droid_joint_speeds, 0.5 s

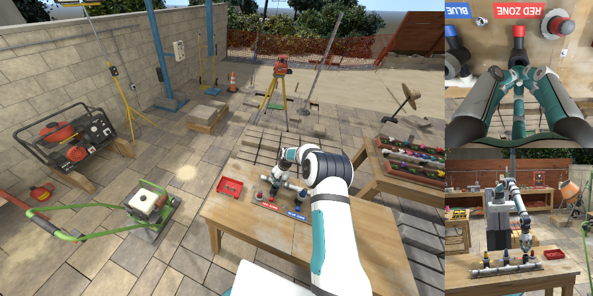R joints -12 62 72 0 46 -24, 696 135 122, -1 0 -100, 81 58 0, 7, tips 0 -11 146, 11 -3 145, 7 9 146, -7 10 146, -11 -3 146. Torso joints 893. Base. Camera 21 220 981, 67 28 -69, 39 -92 0

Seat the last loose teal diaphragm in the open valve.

[0.00, 0.05, -0.04, 0.00, -0.01, 0.00, 1.00, 0.000, 0.000, 0.000, 0.000, 0.000, 0.000, 0.000, 0.000, 0.000, 0.000, 0.000, 0.000, 0.000, 0.000, 0.000, 0.000, 0.000, 0.000, 0.000]
